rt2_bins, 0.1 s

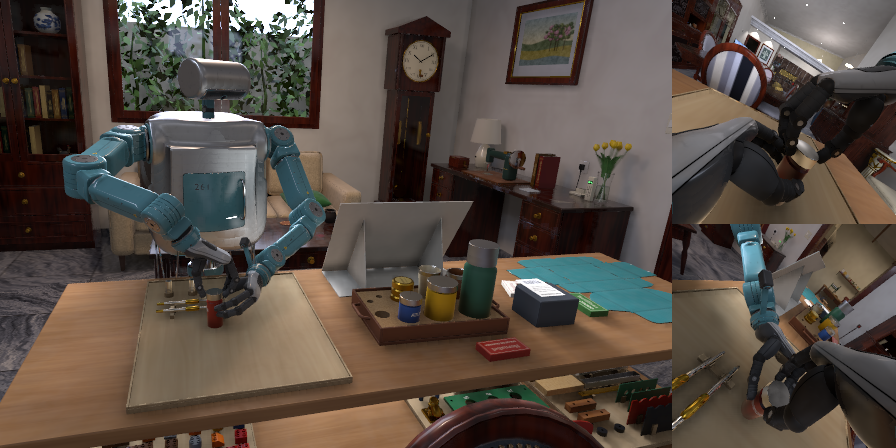R 588 -136 919, 0 0 -100, 18 98 0, 35, tips 15 20 124, 24 70 126, 6 69 125. L 587 -130 879, 8 -95 -31, -100 -9 0, 31, tips 16 -24 124, 24 -69 126, 7 -69 125. Base. Camera 1592 -426 1391, -82 50 -28, 50 86 6

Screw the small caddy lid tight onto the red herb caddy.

0 128 128 127 128 128 101 207 128 134 126 128 125 127 128 126 127 128 128 128 128 128 128 212 128 128 128 128 128 128 128 128 128 128 128 128
